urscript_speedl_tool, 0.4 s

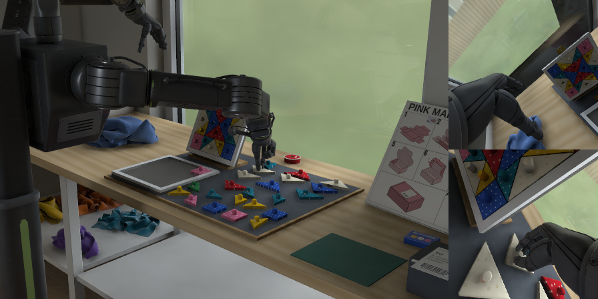R 107 594 1759, 0 100 0, 26 0 97, 9, tips 13 27 104, 20 48 105, 6 48 106, -8 34 55, -18 32 50. L -227 260 1938, 0 100 0, -71 0 -71, 81, tips 13 10 103, 18 -89 104, 3 -90 105, -11 -90 102, -24 -88 86. Base. Camera 624, 0 29 96, 100 0 0

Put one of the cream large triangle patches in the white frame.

speedl(in_tool([-0.001, 0.000, -0.002, 0.00, 0.00, 0.00]), a=5) # right
rq_move(255) # right
set_thumb([0.001, 0.011, -0.003]) # right
set_index([-0.001, -0.004, -0.002]) # right
set_middle([-0.001, -0.002, -0.002]) # right
set_ring([0.000, 0.000, 0.000]) # right
set_little([0.001, 0.000, -0.003]) # right
speedl(in_tool([0.000, 0.000, 0.000, 0.00, 0.00, 0.00]), a=5) # left
rq_move(0) # left
set_thumb([0.000, 0.000, 0.000]) # left
set_index([0.000, 0.000, 0.000]) # left
set_middle([0.000, 0.000, 0.000]) # left
set_ring([0.000, 0.000, 0.000]) # left
set_little([0.000, 0.000, 0.000]) # left
set_base([0.000, 0.000, 0.000])
